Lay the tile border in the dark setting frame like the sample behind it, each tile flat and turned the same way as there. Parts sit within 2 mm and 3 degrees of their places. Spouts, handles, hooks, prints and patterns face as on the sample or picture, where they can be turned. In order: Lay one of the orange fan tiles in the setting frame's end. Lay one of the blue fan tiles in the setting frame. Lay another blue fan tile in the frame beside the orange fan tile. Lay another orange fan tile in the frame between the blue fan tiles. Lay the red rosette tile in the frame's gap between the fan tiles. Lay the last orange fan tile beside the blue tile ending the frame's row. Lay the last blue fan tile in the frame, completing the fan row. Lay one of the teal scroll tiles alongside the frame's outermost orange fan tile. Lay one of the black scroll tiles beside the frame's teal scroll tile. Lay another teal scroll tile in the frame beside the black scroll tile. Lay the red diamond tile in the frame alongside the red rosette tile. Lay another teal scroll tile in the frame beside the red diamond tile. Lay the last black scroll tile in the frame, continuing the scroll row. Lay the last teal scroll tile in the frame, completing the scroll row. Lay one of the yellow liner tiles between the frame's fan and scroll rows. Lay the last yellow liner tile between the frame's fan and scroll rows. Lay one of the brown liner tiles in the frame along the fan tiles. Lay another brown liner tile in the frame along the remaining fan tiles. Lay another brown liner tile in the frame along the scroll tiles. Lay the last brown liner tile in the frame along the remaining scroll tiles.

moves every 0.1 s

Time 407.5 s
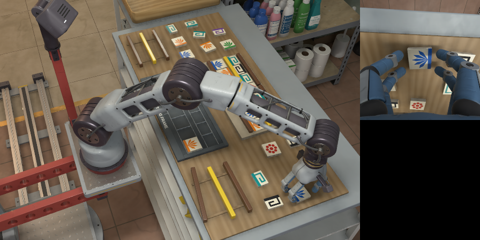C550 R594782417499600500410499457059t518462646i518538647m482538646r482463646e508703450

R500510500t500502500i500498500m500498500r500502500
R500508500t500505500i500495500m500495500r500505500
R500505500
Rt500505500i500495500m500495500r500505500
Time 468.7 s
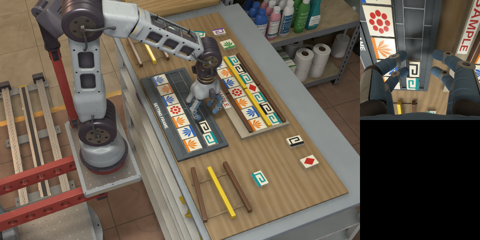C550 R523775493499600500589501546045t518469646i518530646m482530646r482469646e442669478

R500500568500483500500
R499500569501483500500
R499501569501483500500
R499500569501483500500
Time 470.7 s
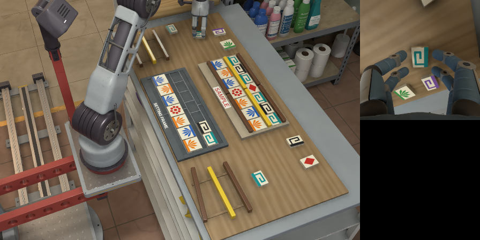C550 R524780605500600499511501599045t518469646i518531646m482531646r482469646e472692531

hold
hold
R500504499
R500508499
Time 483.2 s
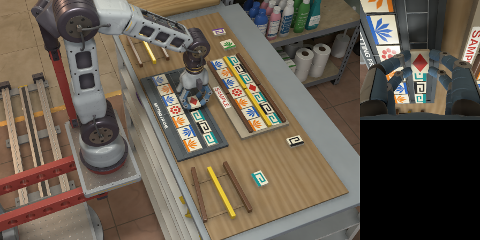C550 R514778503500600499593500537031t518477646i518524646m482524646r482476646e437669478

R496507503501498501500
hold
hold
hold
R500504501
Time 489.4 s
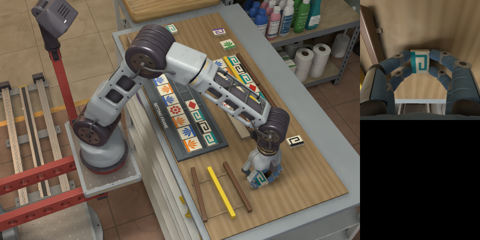C550 R565784430499600500592501539031t518477646i518524646m482524646r482476646e485683459

R498483502i500485496
R495477507
R488478519
R481485531
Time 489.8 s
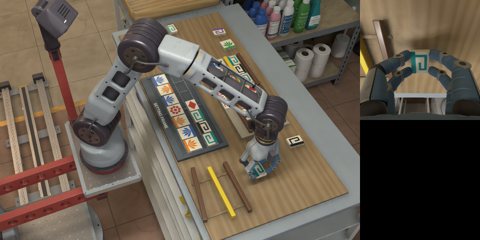C550 R562777435500600500592500539031t518477646i518524646m482524646r482476646e480680462

R472493543
R466498551
R464500555500501500500
R464500556
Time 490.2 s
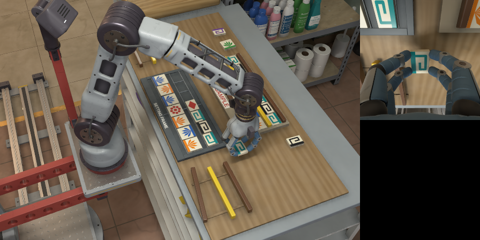C550 R549776455500600499592500538031t518477646i518524646m482524646r482476646e466674471

R464500556
R463500556
R463500555
R463499556
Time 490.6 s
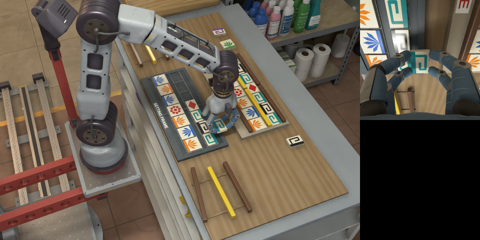C550 R534776478500600499593501538031t518477646i518524646m482524646r482477646e452670477

R464499556501501501500
R464500556
R464500556
R464500555
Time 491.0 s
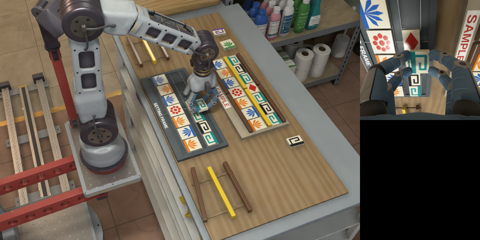C550 R519776501500600499593501537031t518477646i518524646m482524646r482477646e440669478

R468502549
R474505541
R483508528
R491508516501501500500
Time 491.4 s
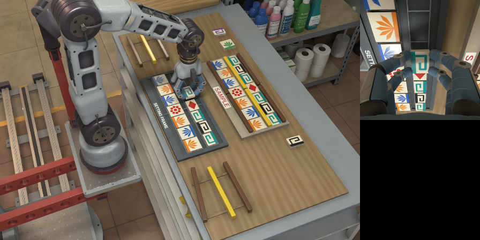C550 R510778515500600499593501537031t518477646i518524646m482524646r482477646e437669478

R497507507
hold
R500502500
hold
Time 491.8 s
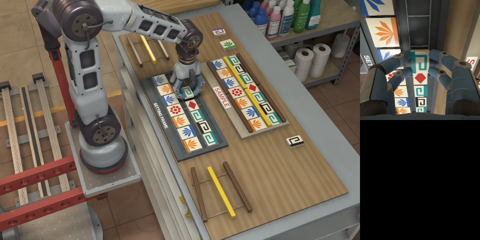C550 R509780516500600499593500536031t518477646i518524646m482524646r482477646e438669478

R500500500
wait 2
R500503500
R500506500
R499509500
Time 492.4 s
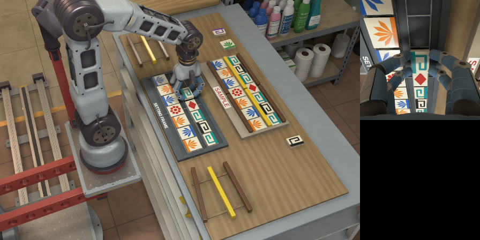C550 R509781516500600499593501536031t518477646i518524646m482524646r482477646e438669479

R500508500
R500506500
R500504500t500508498i500488497m500491498r500509498
Rt500503499i500496499m500497499r500503499
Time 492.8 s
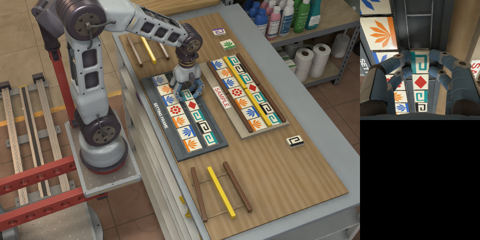C550 R509783516500600499593500536031t518477646i518524647m482524646r482476646e440669479

Rt500499500i500501500m500501500r500499500
R500500500
Rt500499500i500501500m500501500r500499500
Rt500499500r500499500
Rt500498500i500502500m500502500r500498500
Rt500498500
hold
Rt500499500
Rt500499500r500499500
hold
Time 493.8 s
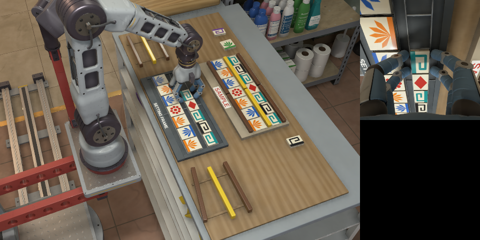C550 R509783516500600500593500536039t518472647i518528647m482528647r482473646e440669479

hold
R500497500
R500493500
R503485499500501500500
R507480496500503500500t500498500i500502500m500502500r500498500
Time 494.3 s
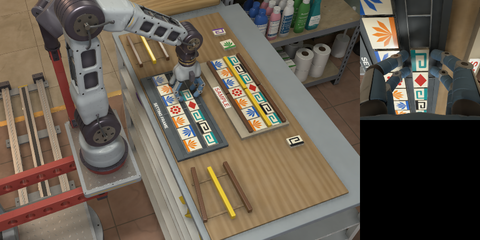C550 R509781516500600499593501536039t518472647i518528647m482528647r482472646e438669479

R518482490500509500500t500497500i500503500m500503500r500497500
R530489483500515500500m500503500
R543496477500522500500
R551499473500526500500
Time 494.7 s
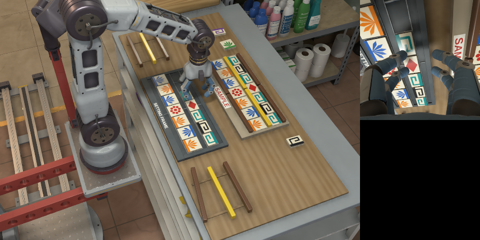C550 R520775510500600500599500517045t518469647i518530647m482530647r482470646e443669480

R555501470499528500500
R556500469499529500500
R556500469499529499500
R556500470500529499500
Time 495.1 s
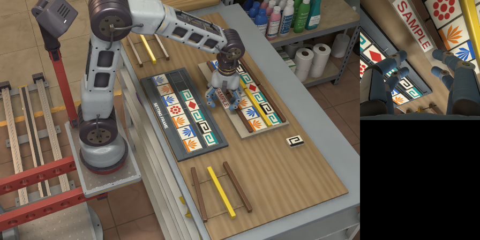C550 R543775498499600500597501477045t518469647i518531647m482531647r482469646e460672482

R555501470500528499500
R555501469500528499500
R555500469499528499500
R556500470499529500500
